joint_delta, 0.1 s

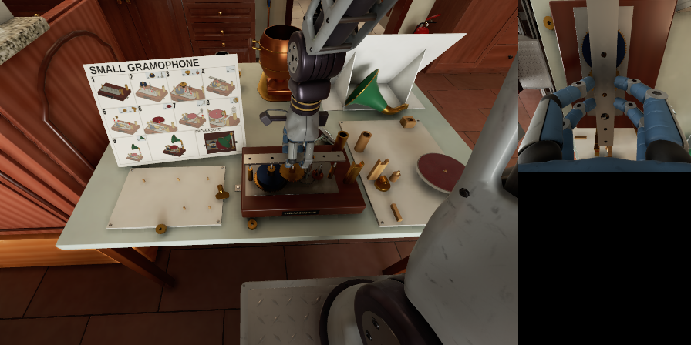R joints -12 14 132 1 34 10, 682 80 130, -1 1 -100, 100 0 -1, 25, tips 19 -21 145, 18 21 146, -18 21 146, -18 -21 146. Torso joints 339. Base. Head -3 53. Camera 310 187 554, 61 -3 -79, -4 -100 0

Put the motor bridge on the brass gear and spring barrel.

R500505502500493500485t500526487i500462480m500461479r500538480 B500500500
